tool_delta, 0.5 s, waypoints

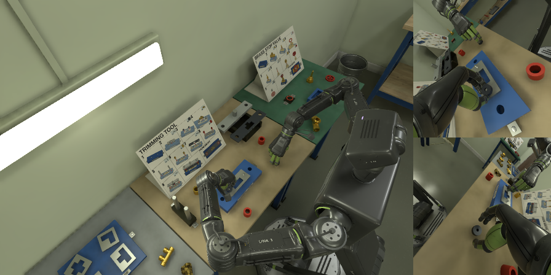R 294 1102 686, 1 100 0, -68 1 -74, 46, tips 15 16 124, 24 77 126, 6 78 125, -10 40 66, -21 39 60. L 30 1083 527, -1 100 2, -74 0 -67, 14, tips 15 -33 124, 23 -68 126, 6 -55 125, -10 -43 56, -22 -42 50. Base. Camera 1143, -5 79 60, 100 6 0

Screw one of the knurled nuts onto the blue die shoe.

R500501500500500500499t500500500i500499500m500500500r500500500l500500501 L507499499500502492505t500503500i500497500m500497500r500501500l500500500 B500501500
